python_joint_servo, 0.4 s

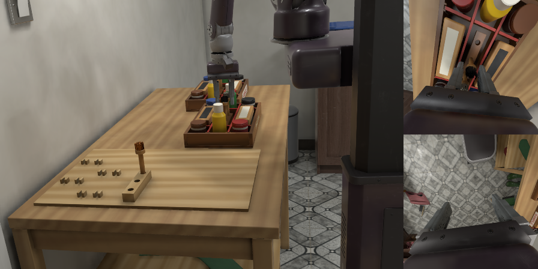R joints -7 -16 30 118 0 48 7, 312 -159 354, 0 0 -100, 0 100 0, 94. L joints 30 45 25 91 -1 19 -25, 400 385 97, -1 0 -100, -7 100 0, 34. Torso joints 811. Base. Camera -994 297 480, 94 11 -33, 9 -99 -8
right.servo_j([-0.116, -0.284, 0.531, 2.053, 0.000, 0.843, 0.116])
right.gripper.move(0.094)
left.servo_j([0.519, 0.792, 0.430, 1.595, -0.016, 0.330, -0.434])
left.gripper.move(0.034)
torso.move(0.811)
base.move(0.000, 0.000, 0.000)

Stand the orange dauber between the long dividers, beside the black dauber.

right.servo_j([-0.115, -0.286, 0.532, 2.055, 0.000, 0.842, 0.115])
left.servo_j([0.523, 0.748, 0.426, 1.625, -0.016, 0.348, -0.437])
